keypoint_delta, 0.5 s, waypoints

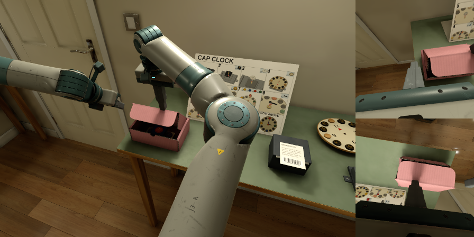R -73 461 613, 6 99 14, -94 1 34, 0. L -247 481 651, 21 75 62, 94 1 -33, 0. Base. Camera 644, -3 65 76, 100 4 0

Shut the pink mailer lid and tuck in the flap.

R486527457520487546511487549 L600486594469553403469553403 B500500500
